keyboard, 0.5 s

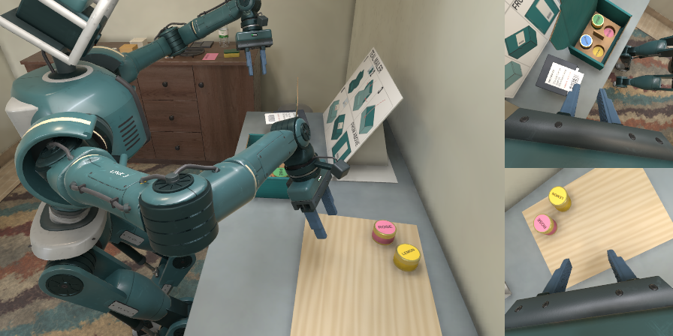R 137 521 526, 37 91 -19, -45 0 -89, 66. L 2 394 1080, 9 90 -44, -98 1 -19, 32. Base. Camera 632, -2 58 81, 100 4 0

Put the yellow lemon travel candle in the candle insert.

R> d127 f7 s26
